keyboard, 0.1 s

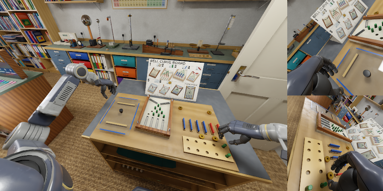R 401 472 228, -4 100 5, -69 -6 72, 24, tips 15 27 124, 23 67 126, 7 66 125, -10 40 66, -22 39 59. L -218 412 491, 0 100 0, -60 0 -80, 39, tips 15 -20 124, 21 -74 125, 4 -74 125, -12 -74 122, -28 -76 109. Base. Camera 564, 0 65 76, 100 0 0

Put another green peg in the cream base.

R> d3 f7 s2
